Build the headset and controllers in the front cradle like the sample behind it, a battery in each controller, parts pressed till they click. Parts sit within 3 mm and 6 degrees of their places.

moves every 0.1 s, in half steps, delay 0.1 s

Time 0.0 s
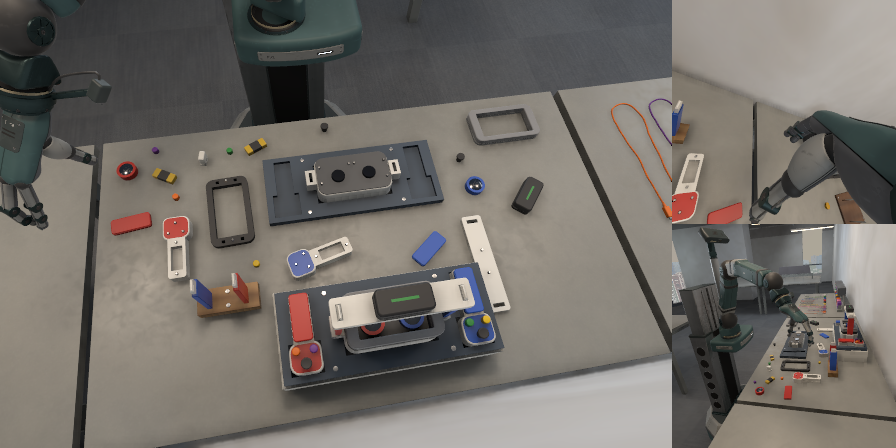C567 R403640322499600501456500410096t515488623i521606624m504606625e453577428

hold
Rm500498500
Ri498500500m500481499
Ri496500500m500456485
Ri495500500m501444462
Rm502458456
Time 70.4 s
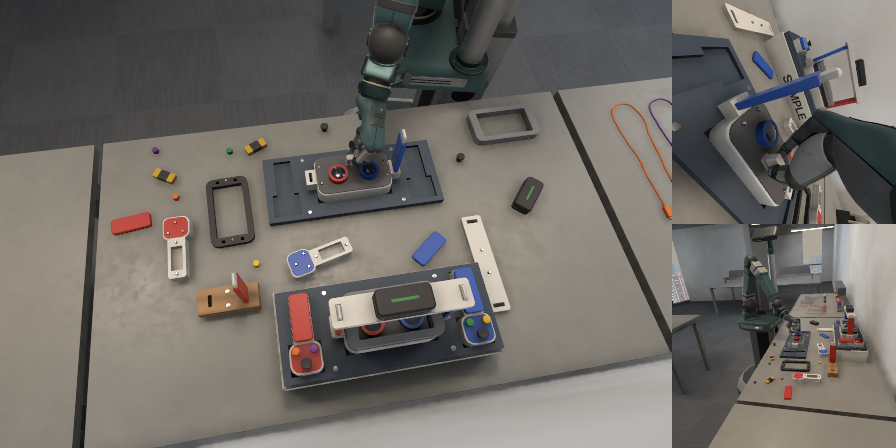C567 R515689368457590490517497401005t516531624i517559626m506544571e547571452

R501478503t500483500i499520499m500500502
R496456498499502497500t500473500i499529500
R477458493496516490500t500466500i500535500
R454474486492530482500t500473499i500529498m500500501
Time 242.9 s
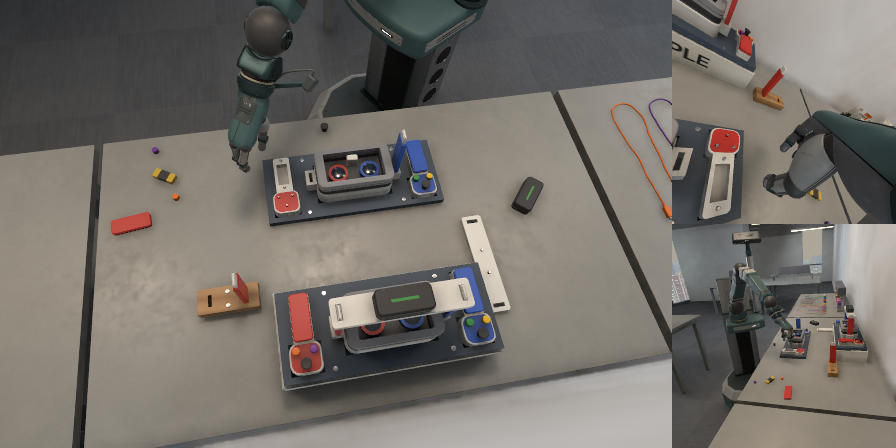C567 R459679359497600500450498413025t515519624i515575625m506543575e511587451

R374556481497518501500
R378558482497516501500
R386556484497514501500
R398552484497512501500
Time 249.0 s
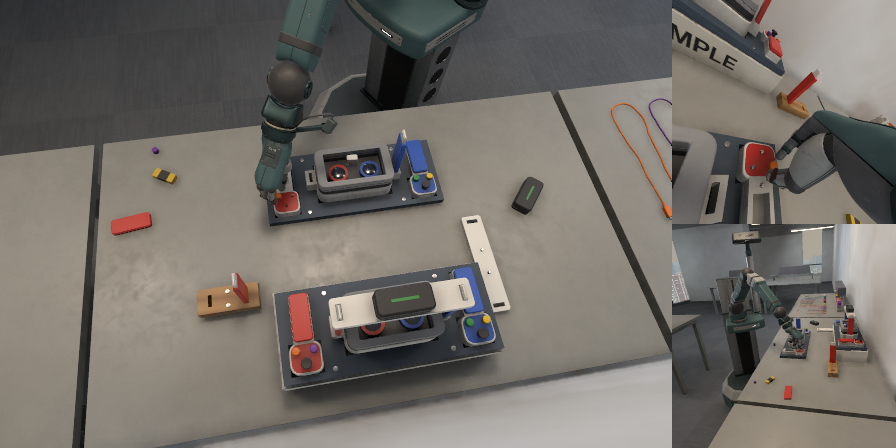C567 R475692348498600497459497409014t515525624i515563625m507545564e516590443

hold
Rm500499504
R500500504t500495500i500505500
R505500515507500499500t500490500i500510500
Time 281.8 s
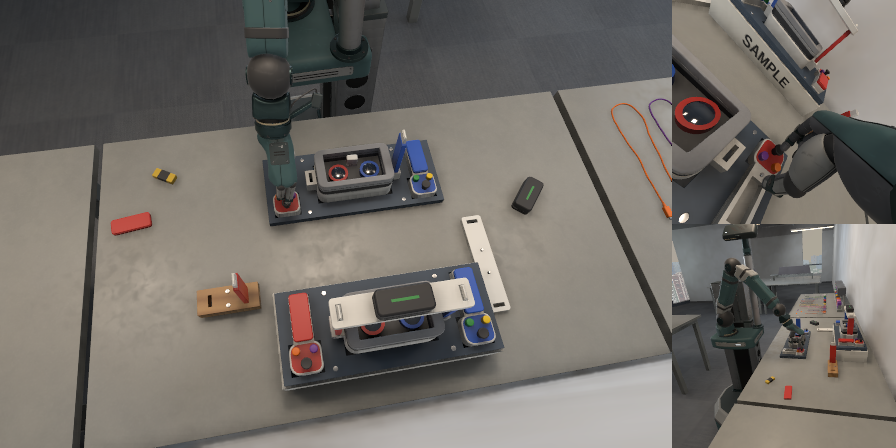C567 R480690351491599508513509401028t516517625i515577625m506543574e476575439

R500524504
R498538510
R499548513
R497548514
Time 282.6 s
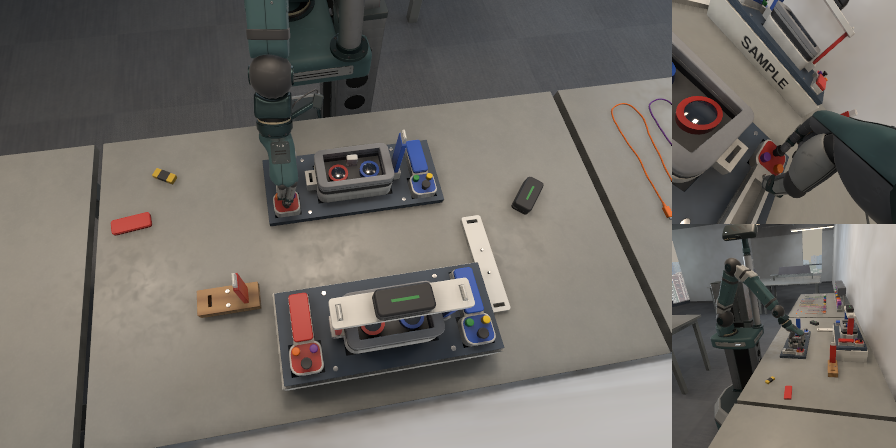C567 R480691351491599505513506401027t516517625i515576625m506543574e476575439

R498490499
Ri501501500
Ri500499499
Ri499498499
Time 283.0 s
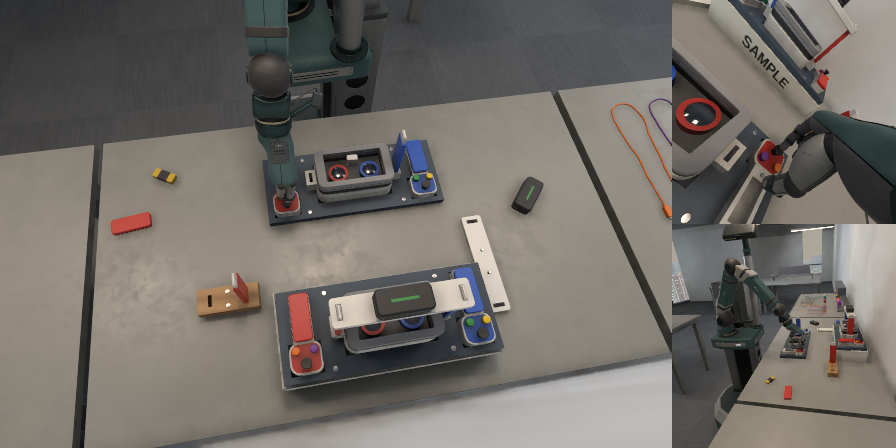C567 R480690351491599508513509401028t516517625i516577626m506543574e476575440

R499500497500500500500t500506500i499494500
R501504487494500500500i499495500
R504508476487500499500i500494500
R506510470485498500500t500505500i500494500
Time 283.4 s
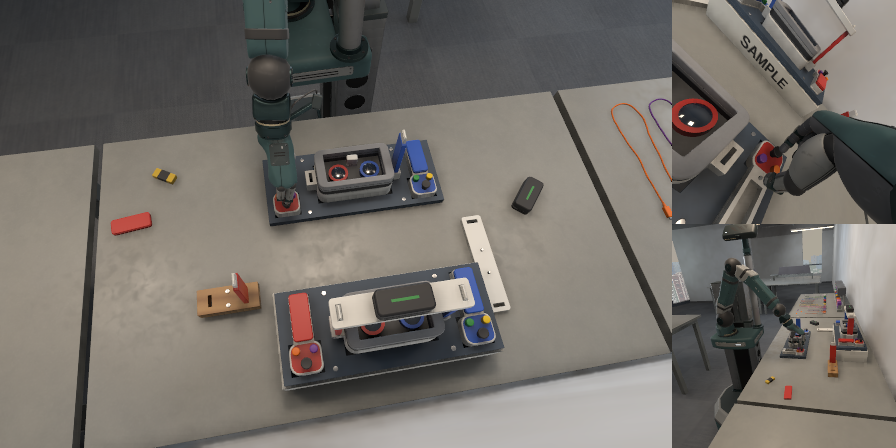C567 R480690348491600504513505401021t516522625i515572626m506543574e476575438

R504506469485498500500t500504499i501494499
R503508482489500500500t501515496i502484496m500500497
R500514494t499501500i499499500m500501500
R500514500i499503501m500500501
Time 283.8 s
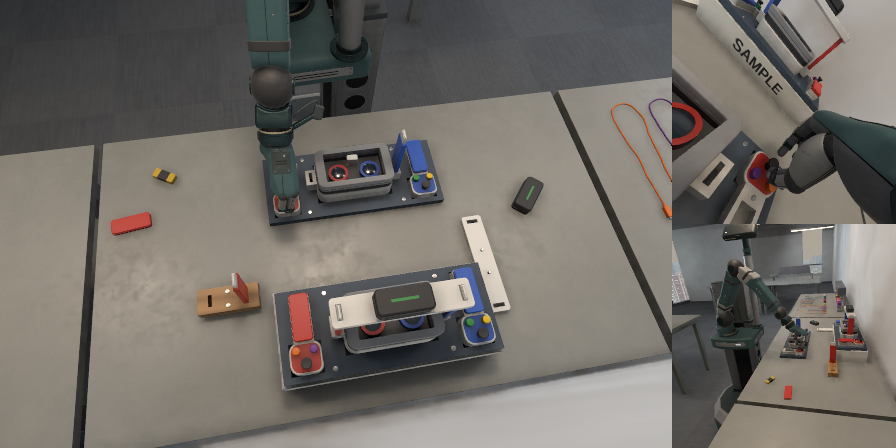C567 R481693344491600496514498401008t516530623i516563625m506544573e476577435

R500512500
R500508500
Rt500499500
hold
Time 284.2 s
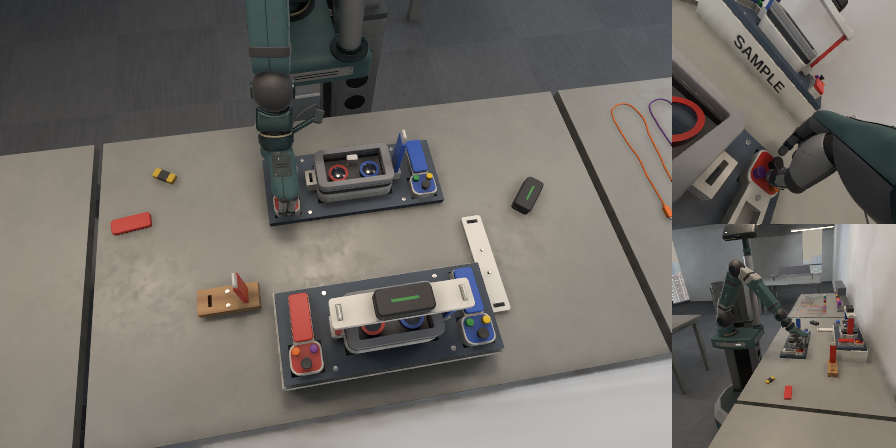C567 R481694344491600496514497401014t515526624i515567626m506543575e477578434

hold
R500502500t500505500i500495500
hold
R500502500t500505500i500494500
Rt500499500i500494500
Rt500499500i500494500
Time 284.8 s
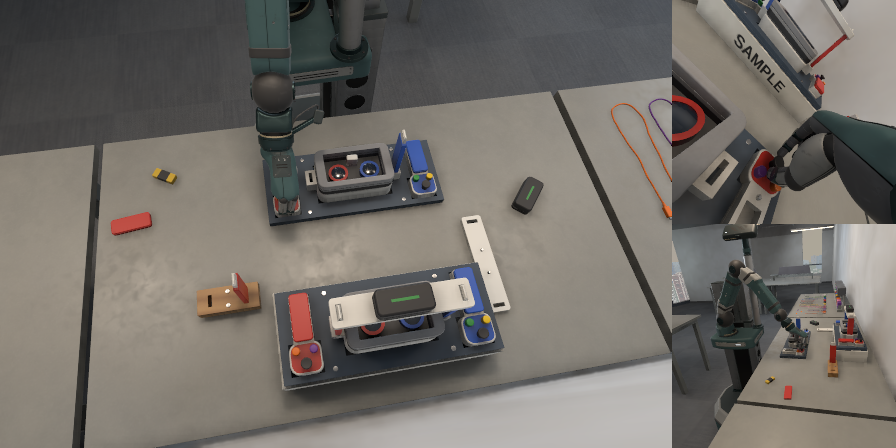C567 R481695344491600496514498401008t515530625i516562626m506543575e477578433

Rt500502499i500498499
R499496502t501508498i501496498m500500499
R499494502t501512497i501493497m500500497
R500494500t501512497i502490497
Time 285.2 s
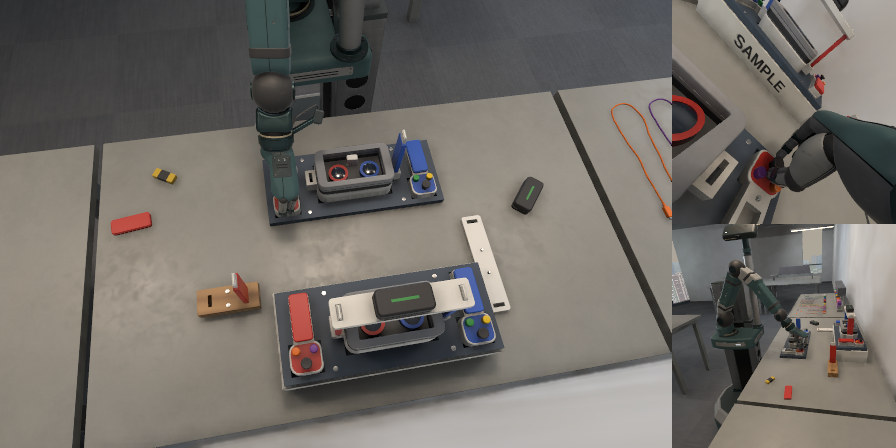C567 R480694344491600496514497401007t515530624i516560625m506543574e476577434

Rm500500497
Rm500500497
Ri501491497m500500497
Rt501508498i501493498
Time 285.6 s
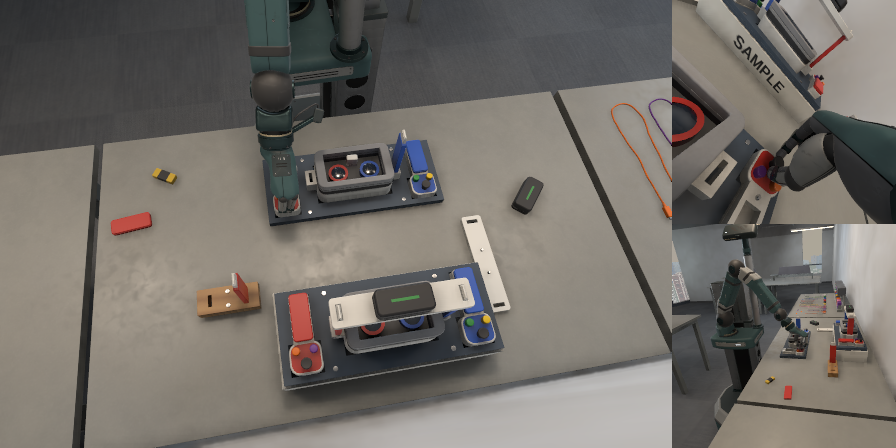C567 R480694344491600496514498401006t515530624i516559625m506544570e476577434

R502504501t500503499i500498499m500500501
R502506501t500499500i500501500m500500502
R500506500t500497500i500503500
R500498500t500495500i500505500
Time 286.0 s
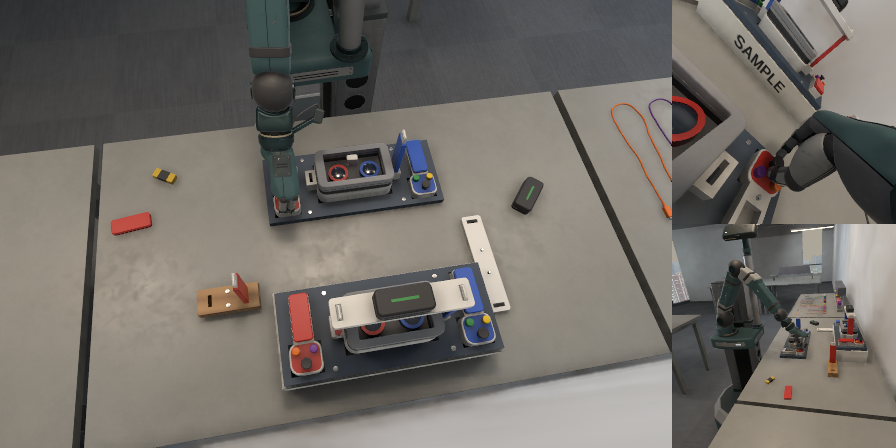C567 R481695344491600496514498401008t515529624i516561625m506544571e477578433

R499478502t500482500i500519500m500500502
R494458504t500487500i499517500
R466462510499506502500m500500502
R434478518499512502500
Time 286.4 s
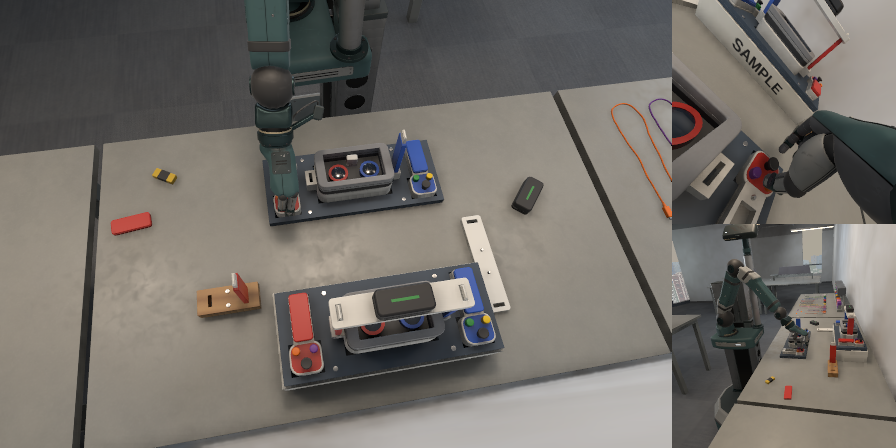C567 R478689345490599496512497401031t515515624i515578625m506544573e476575438

R407492527499518502500m500500501
R392500532500520504500m500500501
R382506534500522504500
R380512535500522504500
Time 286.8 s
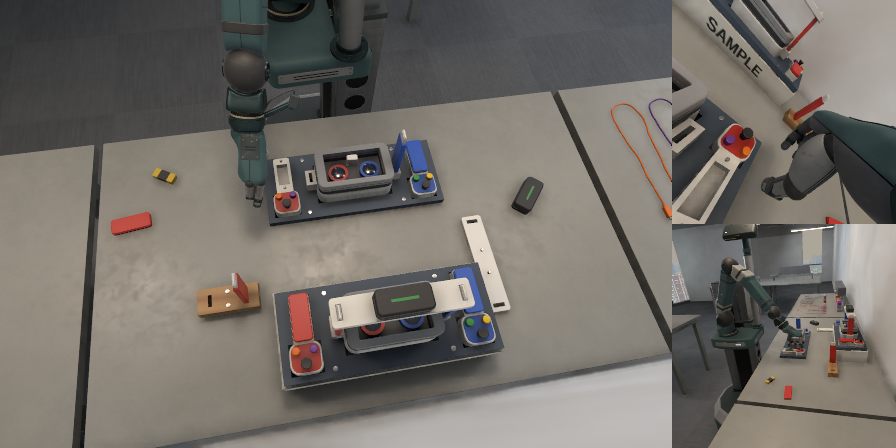C567 R460688350488599497500497400032t515514624i515579625m506544574e471574442

R379516537502522505500
R377518536502524505500
R378520534500524504500
R380522535500522504500
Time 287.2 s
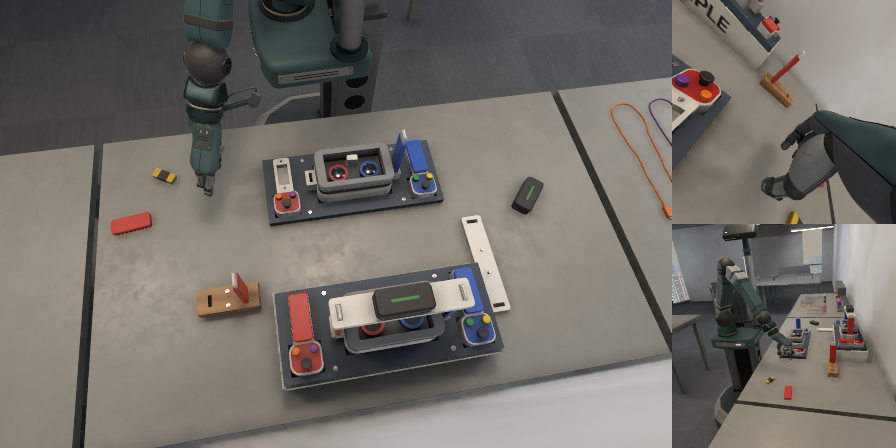C567 R436691357486599500484498401032t515514624i515579625m506544574e464575442

R389522533502520505500
R404524530502516505500
R424524523500514504500
R446522517501510503500
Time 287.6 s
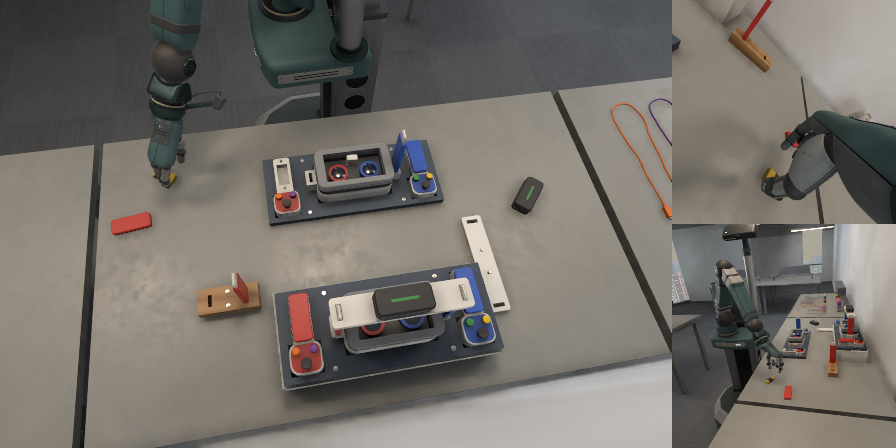C567 R414696364483599503470497405032t515514624i515579625m506544574e456577440

R470512509
R487504505
hold
hold
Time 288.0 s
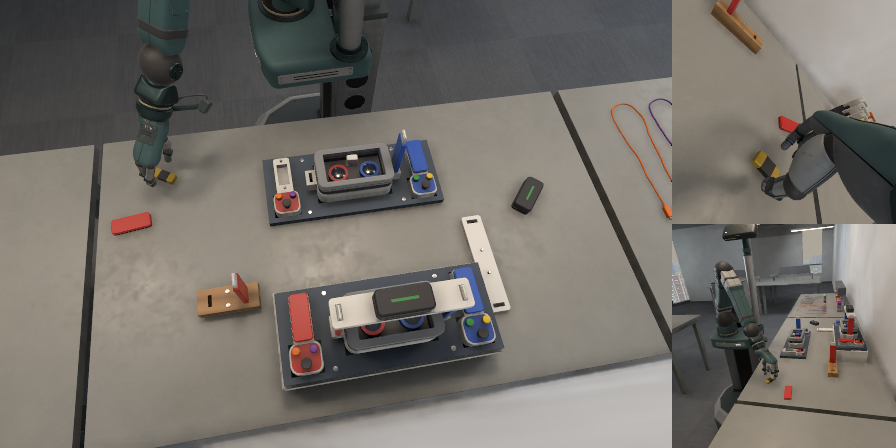C567 R410698365482598504468498405032t515514624i515579625m506544574e455578439

hold
hold
R501514498498502499500t500505500i500495500
R499526497499504497500
R498532499t500505500i500495500
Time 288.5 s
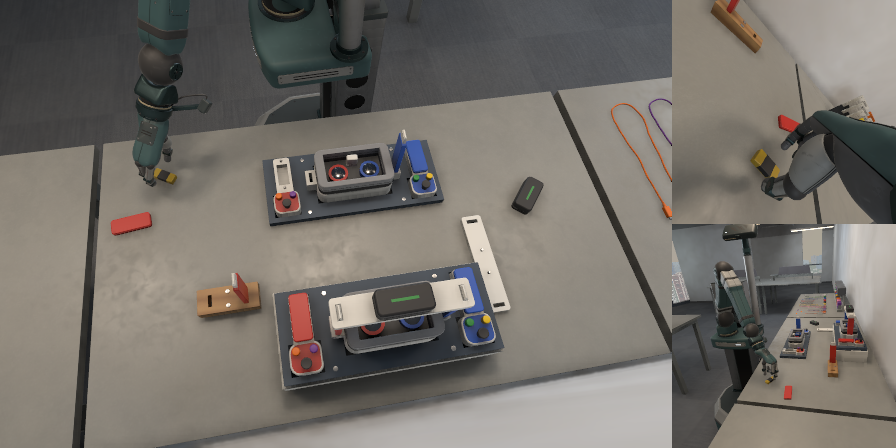C567 R410700365483598503467497406029t515516624i515577625m506544574e453579437

R500524500t500504500i500495500
R502514501t500504500i500495500
Ri500495500
Rt500504500i500495500
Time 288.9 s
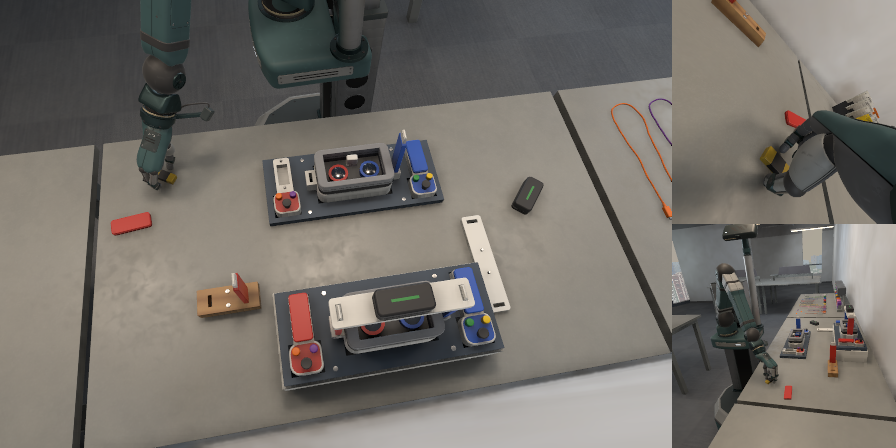C567 R410704365484599504466498406021t515521624i515571626m506544574e452581435

Rt500504500i500495500
Rt500505500i500495500
Rt500505500i500495500
Rt500505500i500494500
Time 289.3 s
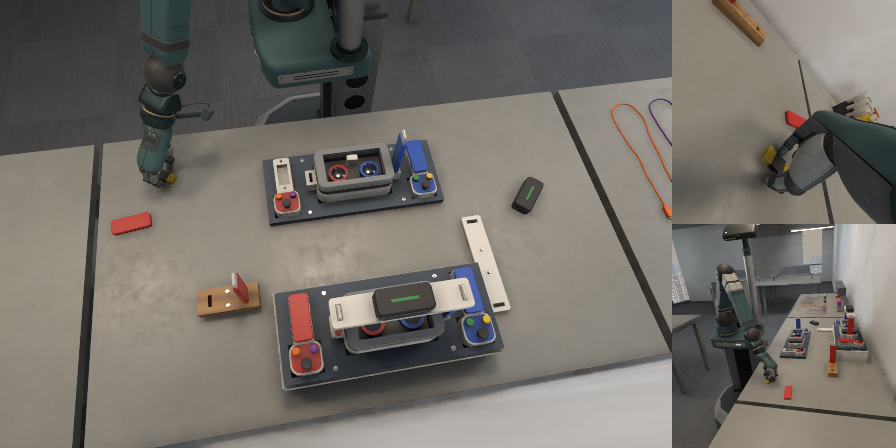C567 R410704365484599504466498406015t515524625i516565626m506544574e452581435

Rt500505500i500494500
Rt500506500i500494500
Rt501503500i500498500
R500504500t501505499i501495499
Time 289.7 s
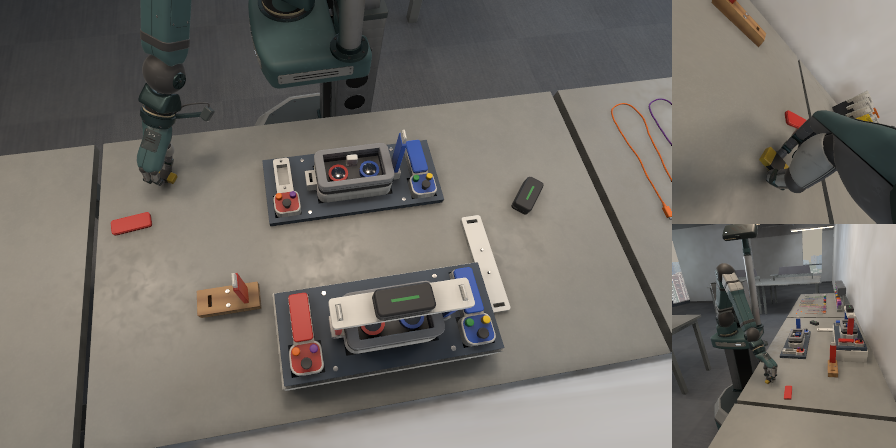C567 R410704365484599504466498406011t514526625i515560626m506544574e452581435

Rt501509498i501492497m500500497
R500504500499498502500t502511497i502490496
R503504499501492507500t501508498i501493497m500500497
R503504499504484512500t501507498i501495498m500500497
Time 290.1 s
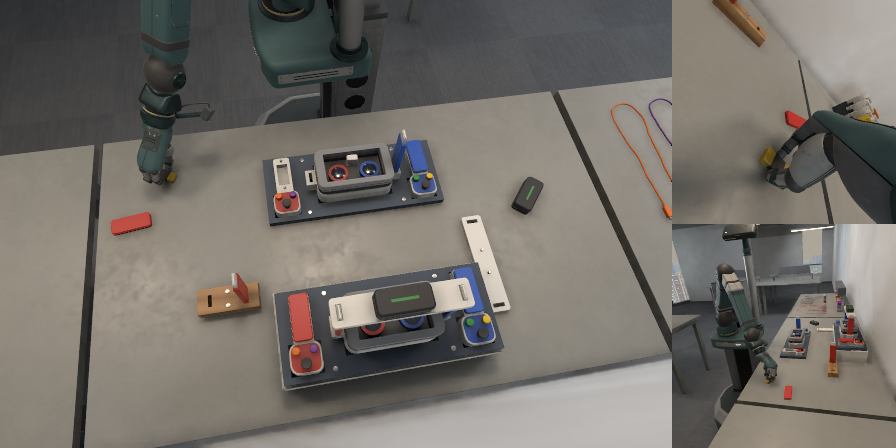C567 R410704365481598504470498405010t515527624i516559625m506544571e452581435

R504504500503476519500t500505499i500497499m500500497
R504504500504472523500t500504499m500500497
R504504500503472525500i500497499
R506504502503472525500t500503499
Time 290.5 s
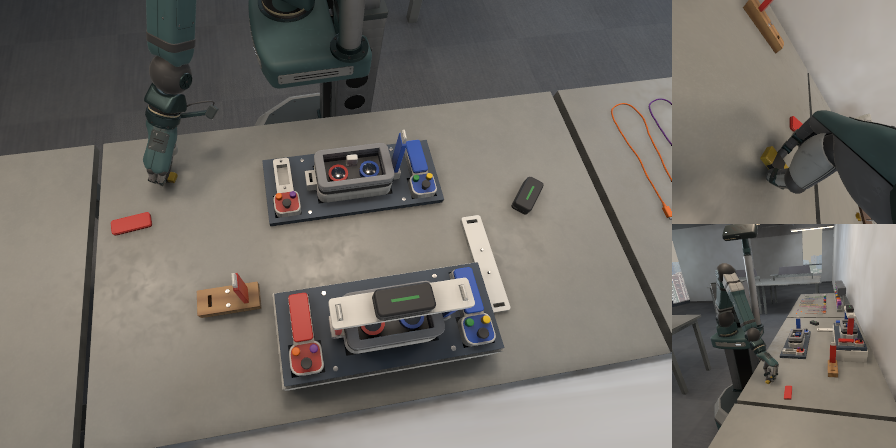C567 R410704365467594502487497401010t515527624i516560625m506544568e453581435

R506506502502472527500m500500501
R506506502501472529500t500502500
R507506503501472530500m500500502
R507506503498474532500
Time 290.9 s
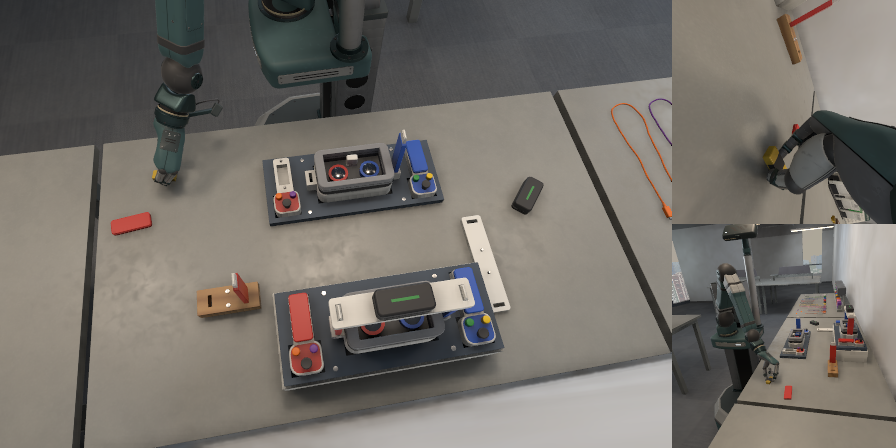C567 R411704365447584493510498400010t514527624i516560625m506544570e453581434

R506504502496476531500i500497500
R505506504494478530500i500498500
R503506503495482528500m500500501
R503504503495486524500
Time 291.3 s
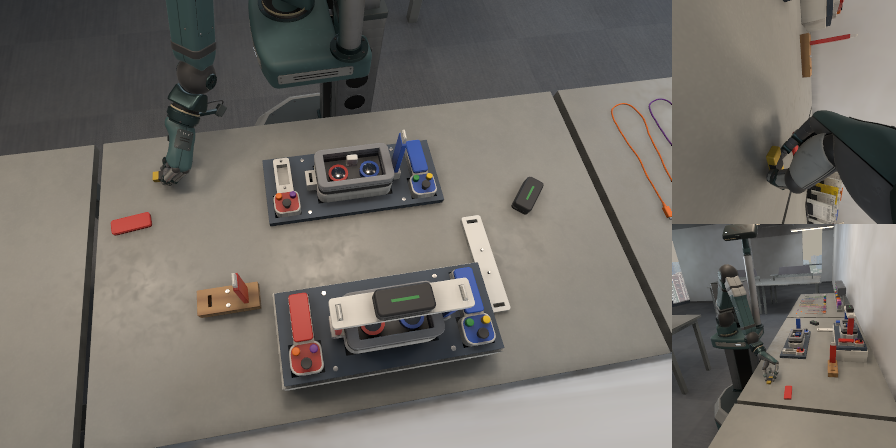C567 R411705365432571482524498403010t514527624i515561626m506544570e453583431

R502502501497492514500
hold
hold
Rt501502499
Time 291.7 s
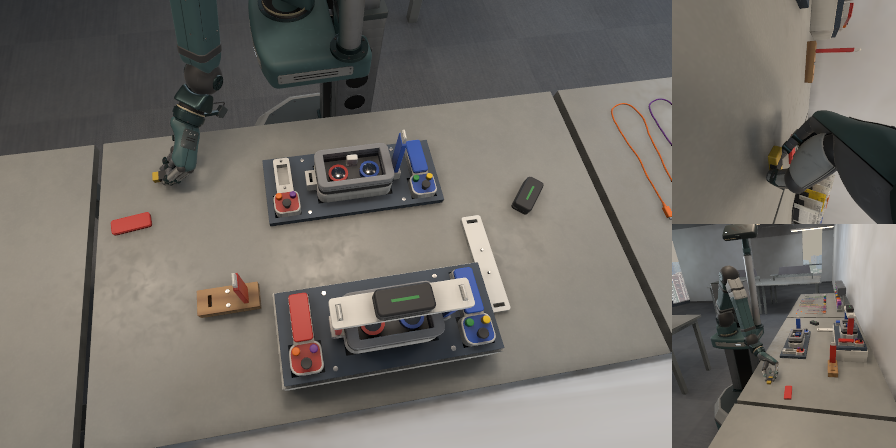C567 R411705365430568479526498404011t514526624i515561626m506544571e452584430

Rt500501500i500499500
Rt500499500i500501500
R500496500t500497500i500503500
R500478500t500495500i500505500
R500462500499502497500t500485500i499519500m500500502
R499464502493512486500t501475500i500528500
R497476503485522472500t501480500i500525499m500500502
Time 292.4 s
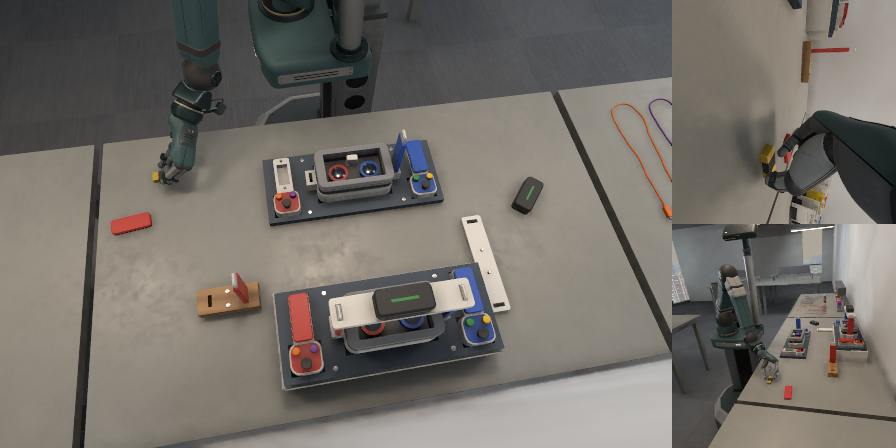C567 R411700365431569480525497403026t514517625i515573626m506544572e455580434

R493486501481532462500m500500502
R493488501479536457500
R492492503477538456500
R492494503477538456500
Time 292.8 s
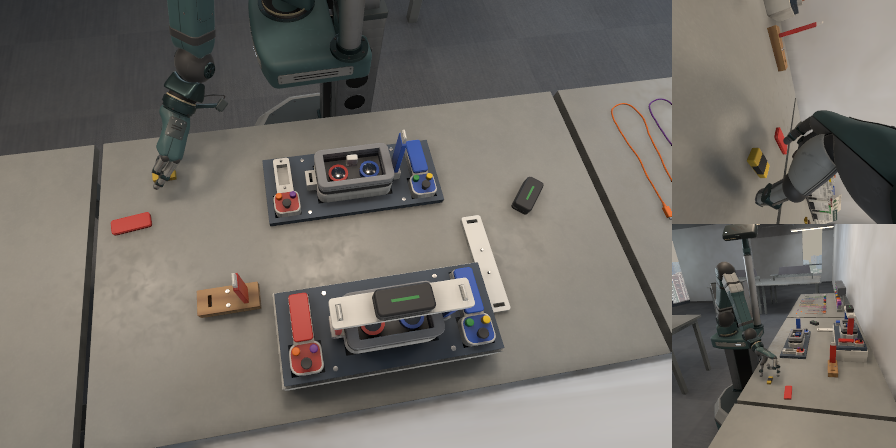C567 R411697365448584483499479402053t515500625i515593625m506544574e455578438

R492496503475538455500
R492496503475538455500
R493498506475538455500
R493498506474538457500
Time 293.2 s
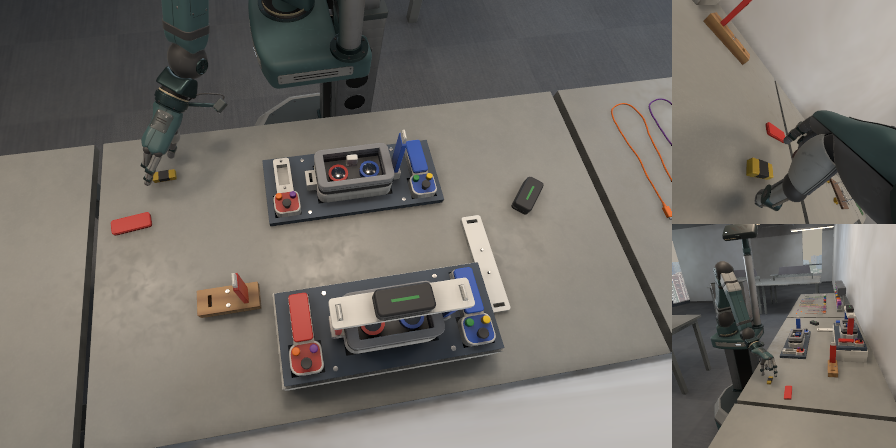C567 R410697366475594477459468415053t515500625i515593625m506544574e454578439

R493500508474538457500
R491500507474540457500
R493502508474540457500
R494504509474538459500
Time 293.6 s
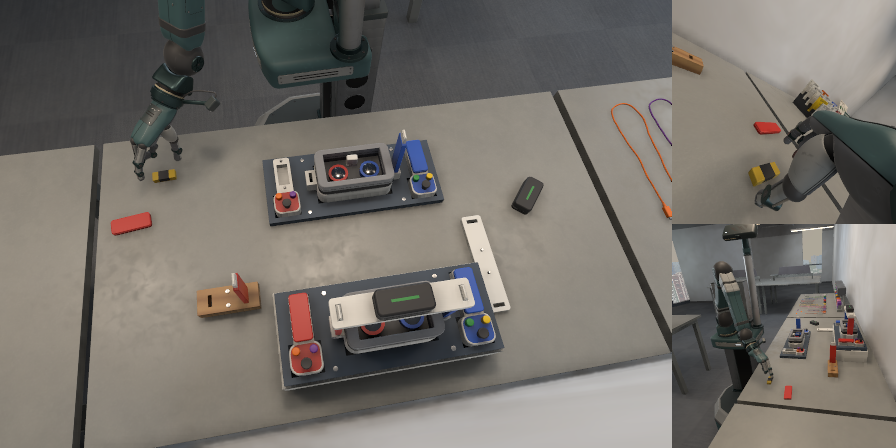C567 R410697367494594465431471434053t515500625i515593625m506544574e453578440

R494504509474538459500
R494506509474538459500
R495506507475536462500
R496506505478532465500
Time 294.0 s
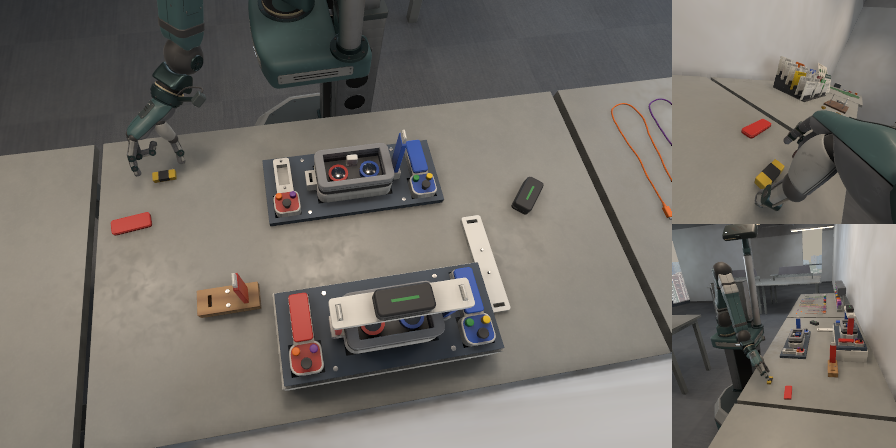C567 R410698368510583445408487464053t515500625i515593625m506544574e451579439

R496506505483526474500
R496506505487518479500
R498504504494510489500
R499502502497504497500
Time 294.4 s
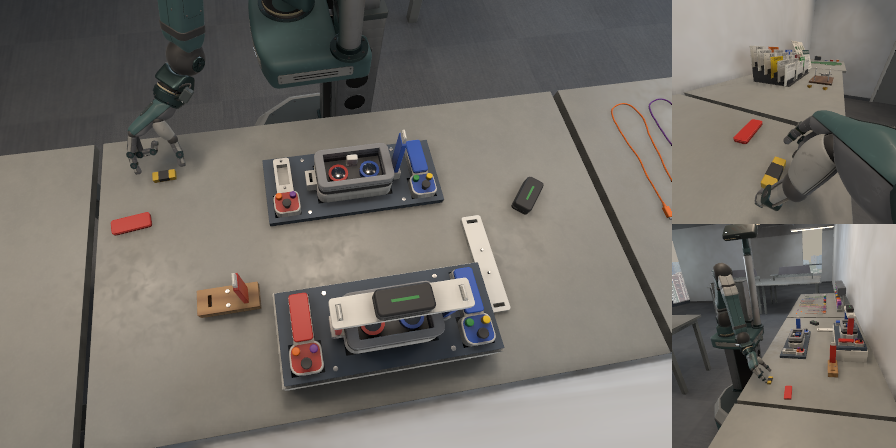C567 R409698368514575436402499478053t515500625i515593625m506544574e450580438

hold
hold
R499512502t500504500i500494500
R499524502498502499500
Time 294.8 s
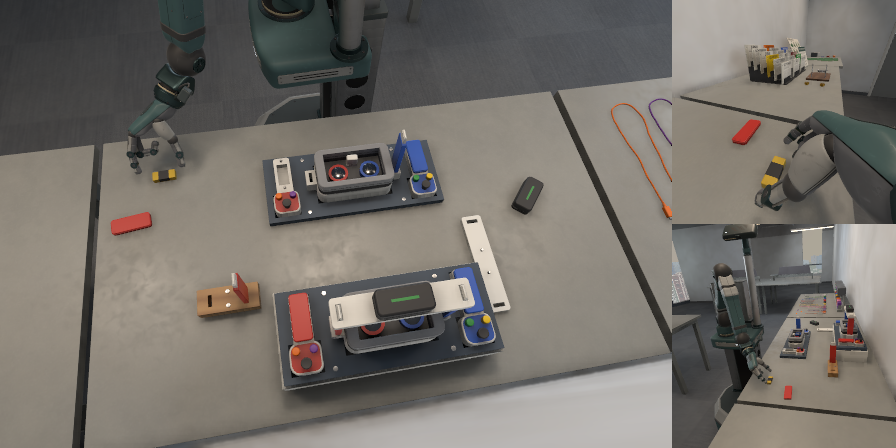C567 R409699368513575435402499479053t515500625i515593625m506544574e449581437

R499530502t500504500i500494500
R500524500t500504500i500494500
R500514500t500504500i500494500
Rt500504500i500494500
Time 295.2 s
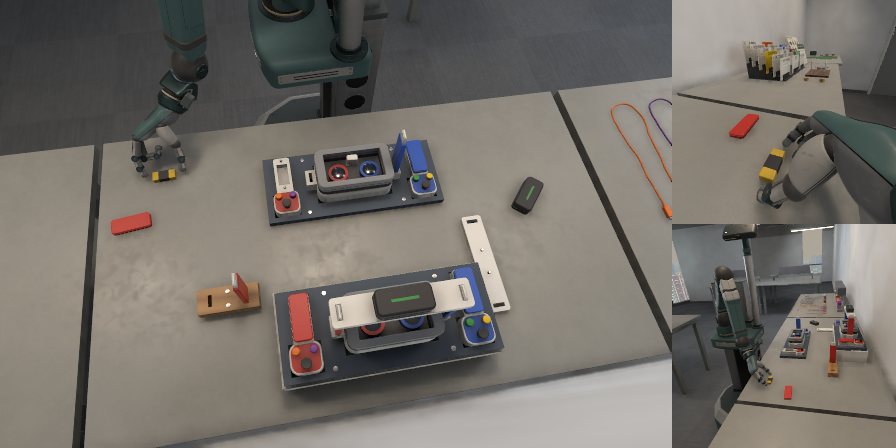C567 R409704368513574434402499479044t515505625i515584625m506544574e446584433

Rt500504500i500495500
Rt500504500i500495500
Rt500504500i500495500
Rt500504500i500495500
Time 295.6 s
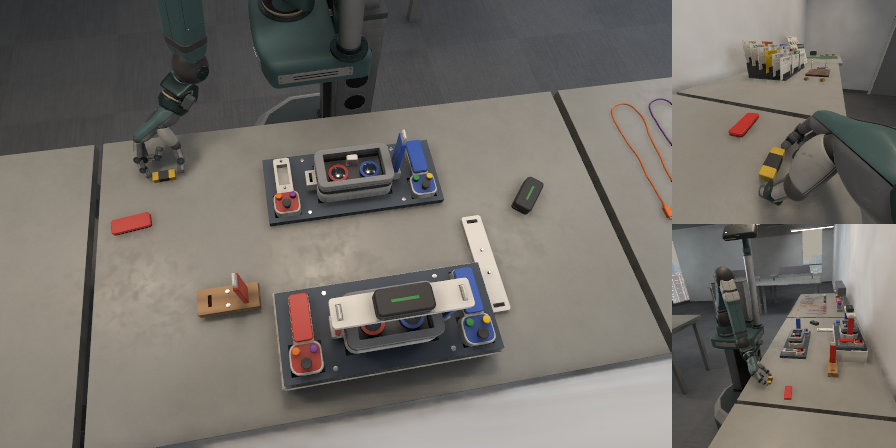C567 R409704368513574434402499479036t515510624i515578625m506544574e446584433

Rt500504500i500495500
Rt500504500i500496500
Rt500502500i500498500
Rt500506499i500495499m500500498
Rt501510499i501490498m500500497
Rm500500497
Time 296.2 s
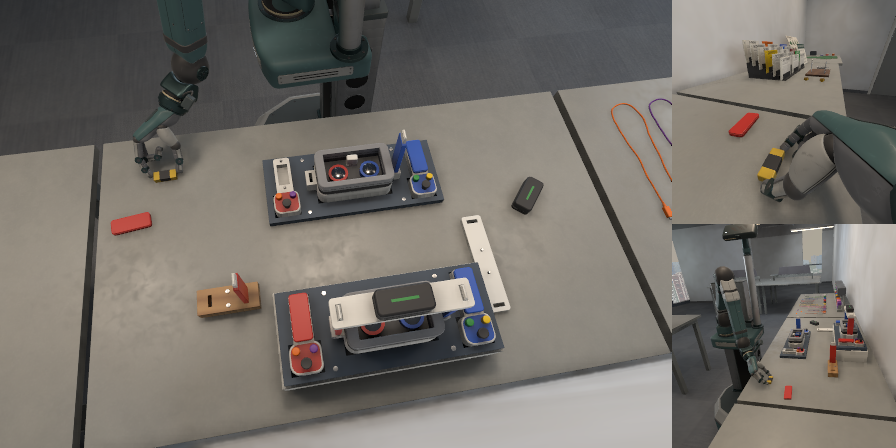C567 R409704368513574434402499479031t515513624i515574625m506544573e446584433

Rt501512499i501489498m500500497
Rm500500497
Rm500500497
Rm500500497
R500500500502498501500t500510499i501490499m500500497
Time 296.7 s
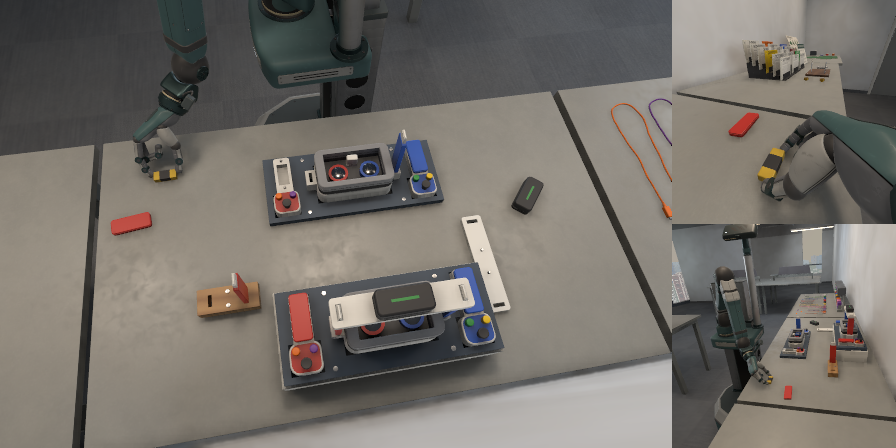C567 R409704368513574434402499479030t515513624i515573625m506544568e446584433

R498498499507496503500t500508499i501493499m500500497
R499498497514492503500t500506500i501494500m500500497
R500496496519486506500t500505500i501495500m500500499
R498496495525482508500t500504500m500500501
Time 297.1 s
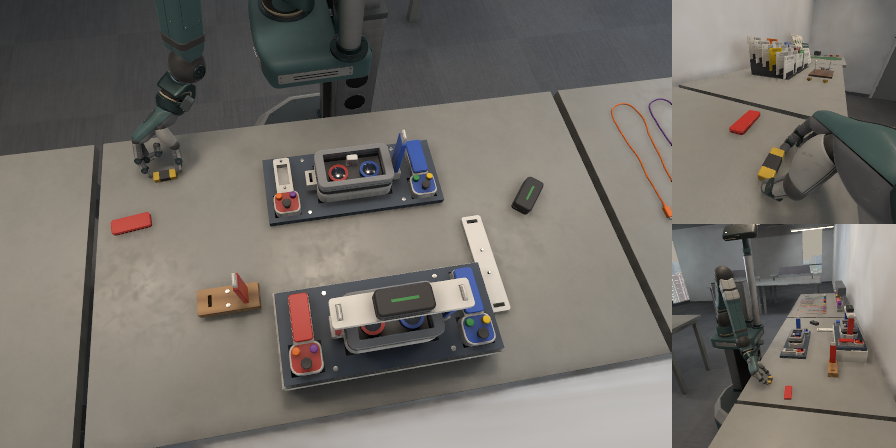C567 R409704368515580442404499473031t515513624i515574626m507544565e447582435

R498496495529478509500i500496499m500500502
R498496495529476509500t500504500m500500503
R499498493526474511500t500503500i500497499m500500503
R499498493523474512500
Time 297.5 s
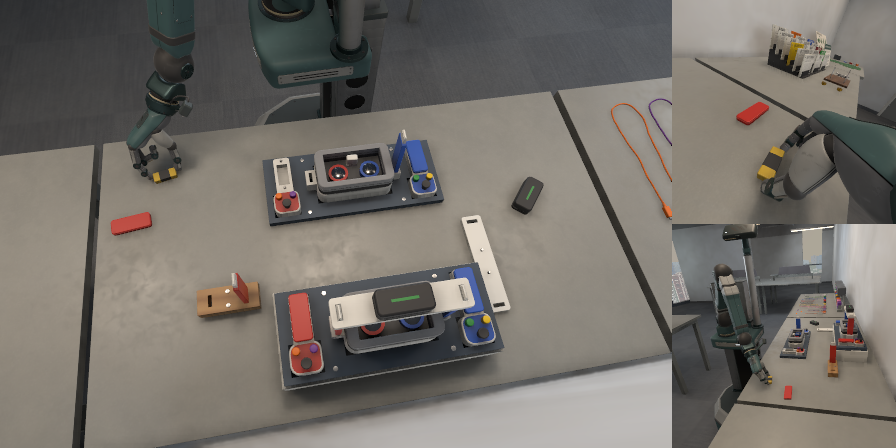C567 R408704368517591462410499457031t515512625i515574625m506544568e449581437

R499498493523472514500m500500502
R500498494521472513500
R500498494520472515500m500500502
R500498494518470514500
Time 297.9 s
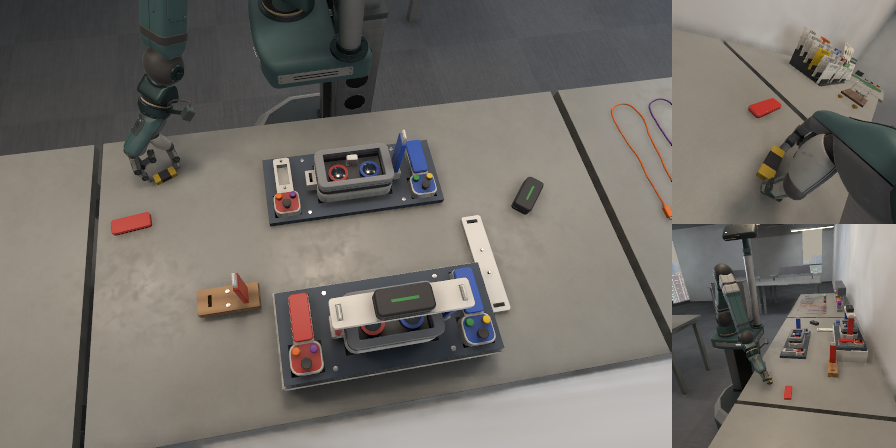C567 R408704367513597480420498440031t515512625i515574625m506544570e450580437

R502500494517470516500
R502500494515470515500
R502500494515470517500
R502498494515470517500
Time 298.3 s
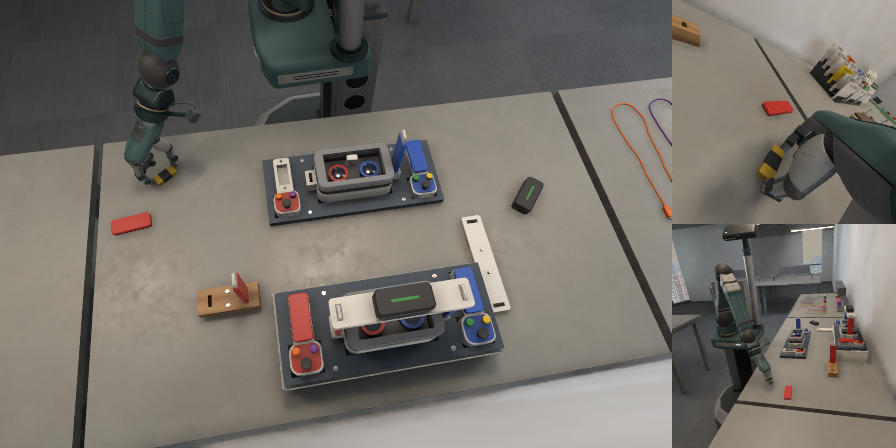C567 R408704366503600496438499421031t515512625i515574625m506544571e450581436

R502498494512470518500
R504500495512470518500
R503502497511470520500
R503500497510468519500
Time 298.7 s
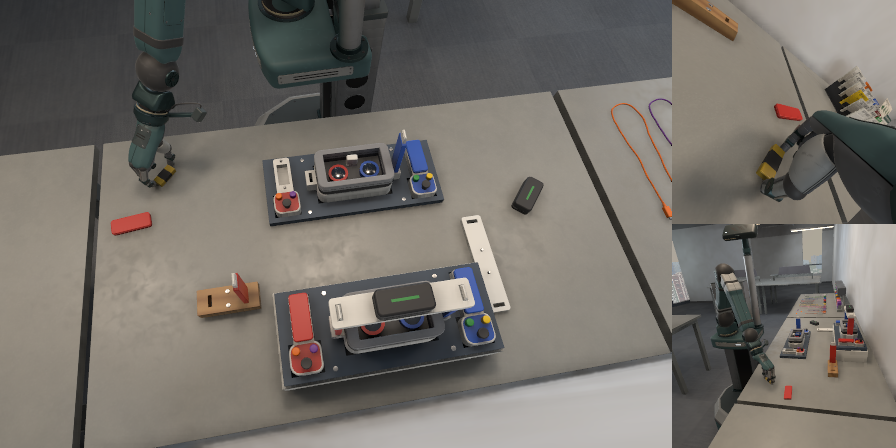C567 R408704366491600503455499411031t515512625i515574625m506544571e451581436

R505500498509470521500
R505500498507470520500
R505502498506472522500
R505502498504472521500
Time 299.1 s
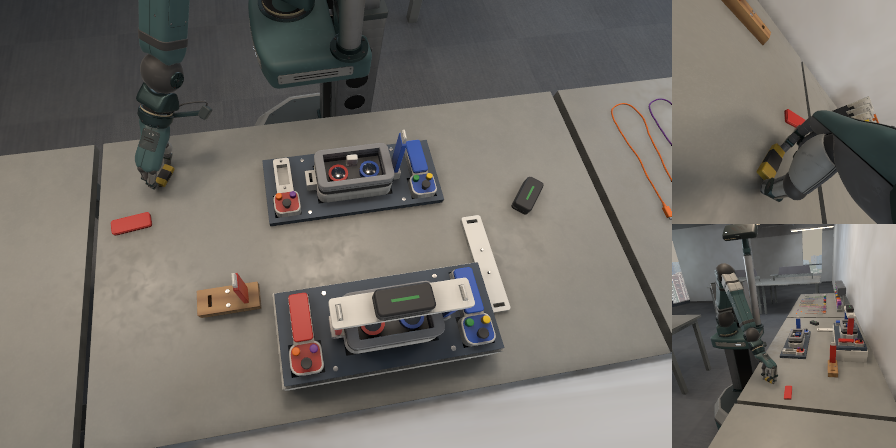C567 R408704365475597505476499403031t515512625i515574625m506544571e452581435

R505502498503476519500
R503500499502482516500
R502500501503490510500
R502500501501496503500
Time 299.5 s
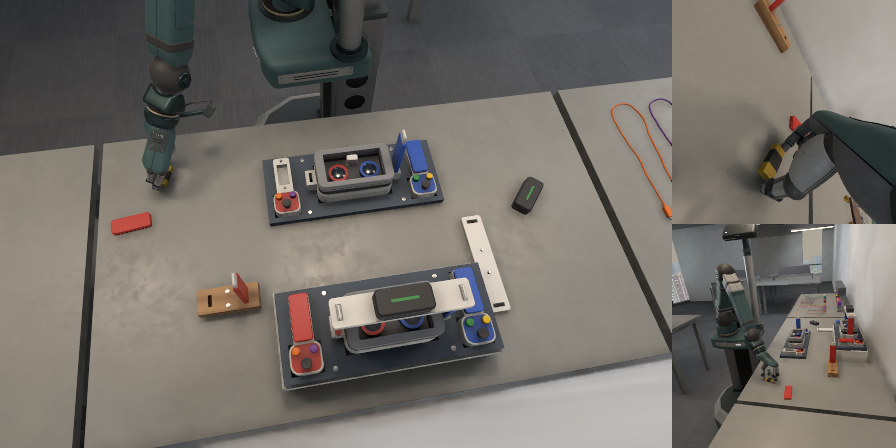C567 R409704365464593503490499401031t515512625i515574625m506544571e452581435

hold
R500500500
R500498500t500505500i501496500
R509488499t500508499i501493499m500500498
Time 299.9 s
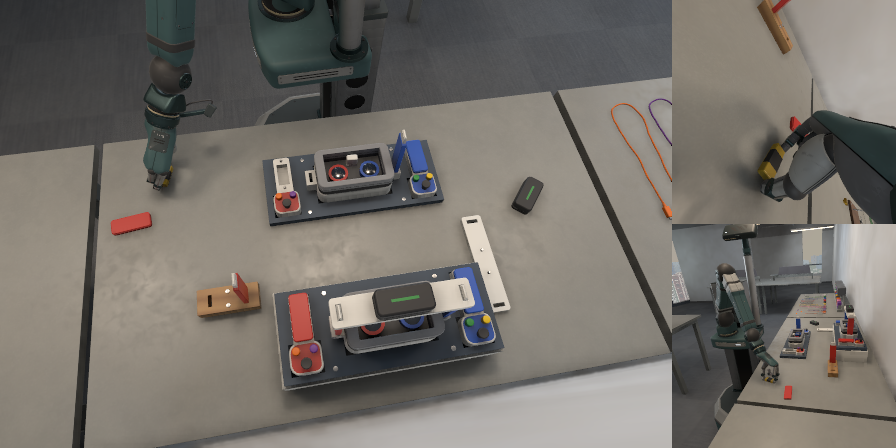C567 R409704365464593503490499401031t515512625i515574625m506544571e453581435

R524478499499498497500m500500497
R550472499498496495500m500500497
R574470498499494493500m500500497
R598468497499490491500
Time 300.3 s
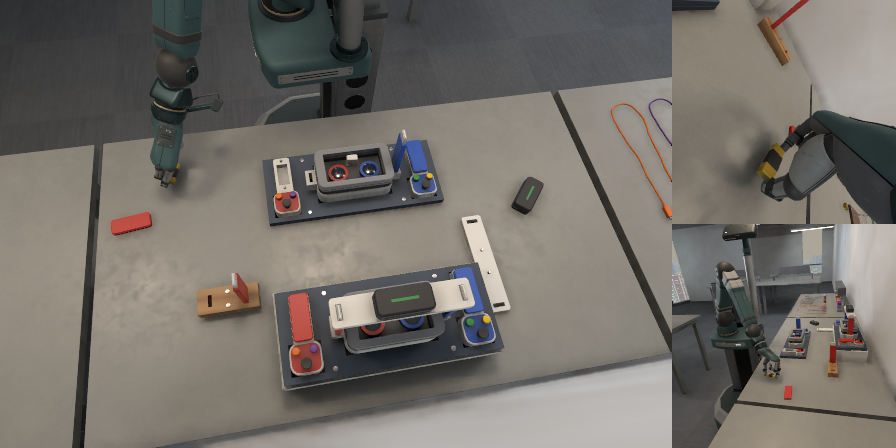C567 R418699365467594501493498400031t515513624i515574625m506544567e458577439

R616468496498488488500i501493499m500500497
R627472496499486487500
R632474495502486486500
R634478494502484486500
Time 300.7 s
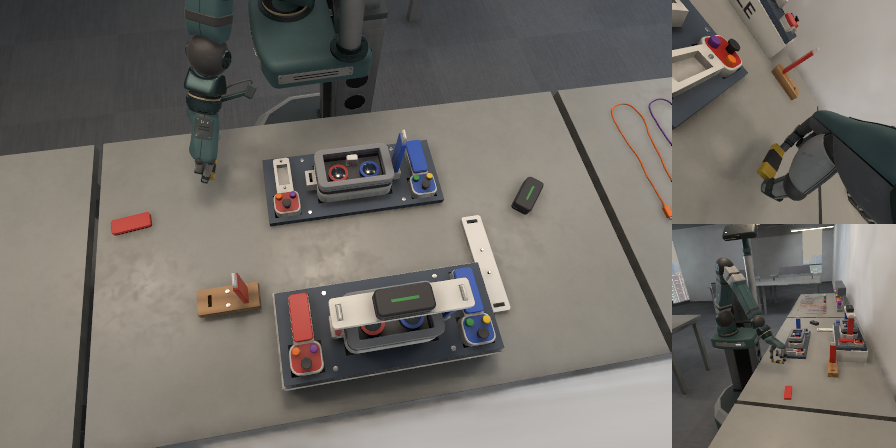C567 R443693364475597498502498400031t515513624i516574625m507544565e468572447

R634482494502484486500
R625488495501484487500
R613496494503486488500
R587508494502490490500
